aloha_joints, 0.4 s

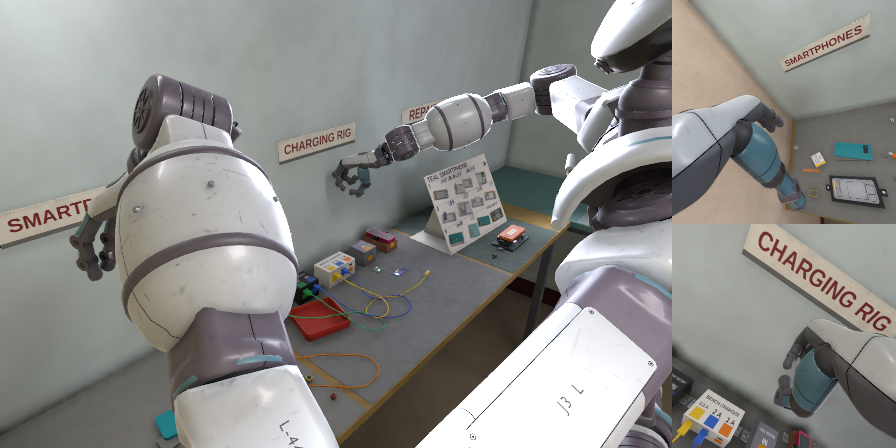R joints 114 72 -123 109 34 -42 79, 719 -445 283, 26 0 -96, 95 -17 26, 4, tips 24 41 133, 27 76 136, 9 54 93. L joints 68 70 -36 117 63 -91 45, 621 414 488, 0 0 -100, -99 -17 0, 119, tips 22 14 152, 30 -130 154, 6 -130 154. Torso joints 558. Base. Camera 137 771 825, 41 -80 -44, -89 -46 0
[1.181, 1.221, -0.626, 2.034, 1.105, -1.586, 0.782, 1.00, 0.022, 0.014, 0.152, 0.030, -0.130, 0.154, 0.006, -0.130, 0.154, 1.991, 1.260, -2.148, 1.896, 0.592, -0.725, 1.376, 0.03, 0.024, 0.041, 0.133, 0.027, 0.076, 0.136, 0.009, 0.054, 0.093, 0.558, 0.000, 0.000, 0.000]

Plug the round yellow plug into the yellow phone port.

[1.185, 1.216, -0.628, 2.036, 1.101, -1.593, 0.785, 1.00, 0.022, 0.014, 0.152, 0.030, -0.130, 0.154, 0.006, -0.130, 0.154, 1.990, 1.262, -2.149, 1.892, 0.593, -0.719, 1.375, 0.03, 0.024, 0.040, 0.134, 0.027, 0.076, 0.136, 0.009, 0.054, 0.093, 0.558, -0.001, -0.015, -0.020]
